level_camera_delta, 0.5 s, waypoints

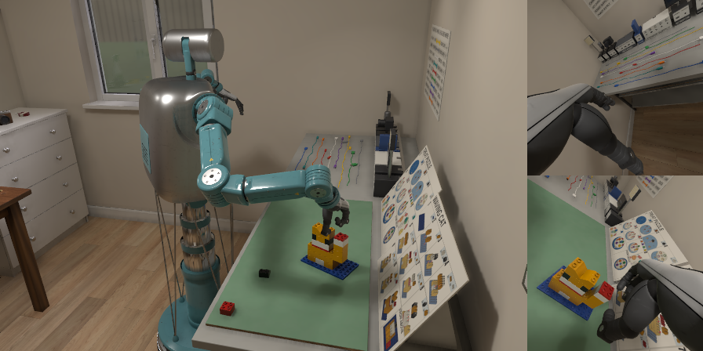R 187 608 1014, -1 100 0, 72 1 70, 25, tips 17 19 107, 16 75 108, 6 44 74. L -184 505 2034, 0 100 0, -91 0 -42, 96, tips 15 12 123, 21 -106 124, 4 -106 125. Base. Camera 781, -1 39 92, 100 3 0

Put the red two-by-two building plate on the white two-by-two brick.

R448451416500558500538t500474517i499527517m500500500 L500500500 B499500500
